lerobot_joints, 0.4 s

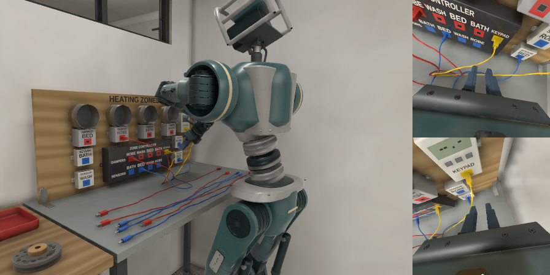R joints 112 52 -121 91 -98 48 -139, 616 -307 1061, 57 4 -82, 7 -100 0, 21. L joints 92 -14 -115 73 -123 80 -66, 532 -94 961, 65 20 -73, 29 -96 0, 20. Torso joints 452. Base. Camera -494 762 1188, 70 -70 -13, -71 -71 2
{"right_j1.pos": 112.5, "right_j2.pos": 51.7, "right_j3.pos": -121.3, "right_j4.pos": 90.9, "right_j5.pos": -98.4, "right_j6.pos": 48.1, "right_j7.pos": -139.3, "right_grip.pos": 19, "left_j1.pos": 91.8, "left_j2.pos": -13.5, "left_j3.pos": -114.5, "left_j4.pos": 72.7, "left_j5.pos": -123.3, "left_j6.pos": 80.1, "left_j7.pos": -66.2, "left_grip.pos": 18, "t1.pos": 451.6, "forward.pos": 0.0, "left.pos": 0.0, "turn_left.pos": 0.0}

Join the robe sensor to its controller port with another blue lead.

{"right_j1.pos": 112.7, "right_j2.pos": 57.4, "right_j3.pos": -122.6, "right_j4.pos": 104.0, "right_j5.pos": -113.8, "right_j6.pos": 56.4, "right_j7.pos": -112.8, "right_grip.pos": 19, "left_j1.pos": 91.0, "left_j2.pos": -4.7, "left_j3.pos": -113.4, "left_j4.pos": 90.9, "left_j5.pos": -121.5, "left_j6.pos": 93.5, "left_j7.pos": -47.8, "left_grip.pos": 18, "t1.pos": 453.3, "forward.pos": 0.1, "left.pos": 0.0, "turn_left.pos": 0.0}
